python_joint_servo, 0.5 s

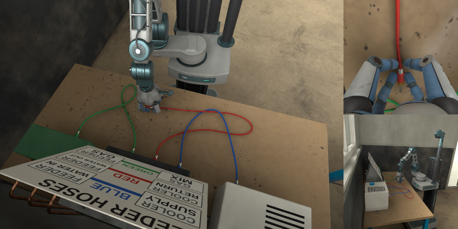R joints 84 -89 11 136 0 34 49, 349 -142 18, 0 0 -100, 71 -70 0, 25, tips 0 -21 158, 22 0 157, 0 24 158, -24 0 158. Torso joints 586. Base. Camera 790 71 830, -45 -12 -88, -19 98 -4
arm.servo_j([1.463, -1.548, 0.188, 2.369, 0.001, 0.586, 0.860])
arm.gripper.move(0.025)
arm.move_thumb(0.000, -0.021, 0.158)
arm.move_index(0.022, 0.000, 0.157)
arm.move_middle(0.000, 0.024, 0.158)
arm.move_ring(-0.024, 0.000, 0.158)
torso.move(0.586)
base.move(0.000, 0.000, 0.000)

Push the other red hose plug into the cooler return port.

arm.servo_j([1.463, -1.547, 0.191, 2.368, -0.001, 0.585, 0.859])
arm.gripper.move(0.017)
arm.move_thumb(0.000, -0.011, 0.157)
arm.move_index(0.014, 0.000, 0.157)
arm.move_middle(0.000, 0.025, 0.157)
arm.move_ring(-0.025, 0.000, 0.157)
base.move(0.000, 0.000, -0.001)
